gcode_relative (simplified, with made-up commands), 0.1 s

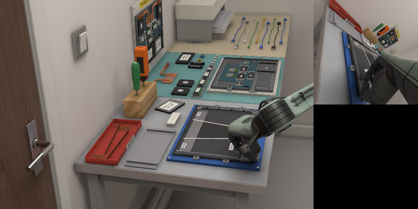R 487 53 16, -19 -26 -95, 40 -90 17, 0, tips 23 45 129, 25 64 131, 8 53 81, -13 50 72. Base. Camera 883 1237 753, -11 -90 -42, -99 14 -5

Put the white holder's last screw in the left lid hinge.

G91 G1 X0.0 Y0.1 Z-1.5
